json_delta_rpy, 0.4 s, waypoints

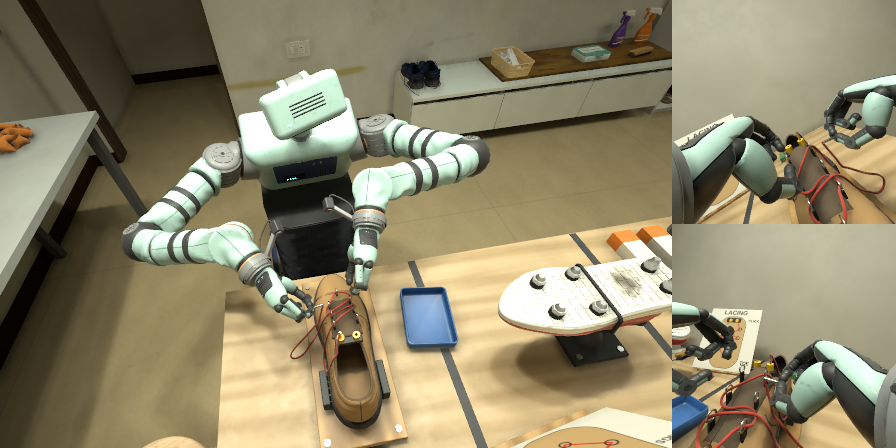R 718 -57 140, 34 73 -60, 91 -10 39, 0, tips 15 32 90, 16 44 91, 5 37 56. L 702 15 156, 44 -42 -79, -87 1 -49, 11, tips 14 -23 90, 15 -56 91, 6 -36 62. Base. Camera 1032 -52 705, -67 10 -74, 21 98 -6

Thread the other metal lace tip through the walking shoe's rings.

{"right": {"position": {"x": -10.7, "y": 45.3, "z": 4.0}, "rotation": {"roll": 1.3, "pitch": 0.0, "yaw": 0.2}, "thumb": {"thumb_x": 0.2, "thumb_y": 2.0, "thumb_z": -1.0}, "index": {"index_x": 0.3, "index_y": -1.9, "index_z": -1.0}, "middle": {"middle_x": 0.0, "middle_y": 0.0, "middle_z": -0.1}}, "left": {"position": {"x": 0.0, "y": -0.3, "z": 1.1}, "grip": 0.13, "thumb": {"thumb_x": 0.0, "thumb_y": 0.1, "thumb_z": 0.0}, "index": {"index_x": 0.0, "index_y": -0.1, "index_z": 0.0}, "middle": {"middle_x": 0.0, "middle_y": 0.0, "middle_z": 0.1}}}
